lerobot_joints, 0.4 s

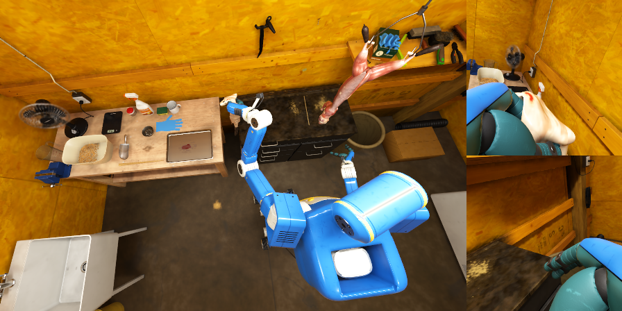R joints -29 8 -1 126 -24 -47 102, 435 -345 1047, 74 19 -65, 25 -97 0, 96, tips 15 -12 123, 21 106 124, 4 106 125. L joints 52 24 6 111 -16 -109 91, 655 327 1486, 83 -8 -55, -10 -99 0, 0, tips 16 -40 124, 22 -50 126, 4 -46 124. Torso joints 858. Base. Camera 131 363 2231, 31 2 -95, -14 -99 -6
{"right_j1.pos": -29.0, "right_j2.pos": 7.9, "right_j3.pos": -0.6, "right_j4.pos": 126.3, "right_j5.pos": -23.8, "right_j6.pos": -47.3, "right_j7.pos": 101.5, "right_grip.pos": 100, "right_thumb_x.pos": 15.0, "right_thumb_y.pos": -12.0, "right_thumb_z.pos": 123.1, "right_index_x.pos": 21.2, "right_index_y.pos": 105.6, "right_index_z.pos": 124.2, "right_middle_x.pos": 4.1, "right_middle_y.pos": 106.3, "right_middle_z.pos": 125.3, "left_j1.pos": 51.7, "left_j2.pos": 24.0, "left_j3.pos": 5.6, "left_j4.pos": 111.4, "left_j5.pos": -16.3, "left_j6.pos": -109.3, "left_j7.pos": 90.6, "left_grip.pos": 0, "left_thumb_x.pos": 16.1, "left_thumb_y.pos": -40.3, "left_thumb_z.pos": 124.3, "left_index_x.pos": 22.1, "left_index_y.pos": -50.4, "left_index_z.pos": 125.7, "left_middle_x.pos": 3.7, "left_middle_y.pos": -45.6, "left_middle_z.pos": 124.4, "t1.pos": 857.5, "forward.pos": 0.0, "left.pos": 0.0, "turn_left.pos": 0.0}

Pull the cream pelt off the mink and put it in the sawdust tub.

{"right_j1.pos": -29.0, "right_j2.pos": 7.9, "right_j3.pos": -0.6, "right_j4.pos": 126.4, "right_j5.pos": -23.9, "right_j6.pos": -47.3, "right_j7.pos": 101.5, "right_grip.pos": 100, "right_thumb_x.pos": 15.0, "right_thumb_y.pos": -12.0, "right_thumb_z.pos": 123.1, "right_index_x.pos": 21.2, "right_index_y.pos": 105.6, "right_index_z.pos": 124.3, "right_middle_x.pos": 4.0, "right_middle_y.pos": 106.3, "right_middle_z.pos": 125.3, "left_j1.pos": 51.6, "left_j2.pos": 24.0, "left_j3.pos": 5.7, "left_j4.pos": 111.5, "left_j5.pos": -16.2, "left_j6.pos": -109.3, "left_j7.pos": 90.6, "left_grip.pos": 0, "left_thumb_x.pos": 20.8, "left_thumb_y.pos": -79.0, "left_thumb_z.pos": 102.5, "left_index_x.pos": 17.1, "left_index_y.pos": -21.8, "left_index_z.pos": 109.5, "left_middle_x.pos": 5.6, "left_middle_y.pos": -33.7, "left_middle_z.pos": 117.6, "t1.pos": 857.6, "forward.pos": 20.7, "left.pos": 115.3, "turn_left.pos": 0.6}
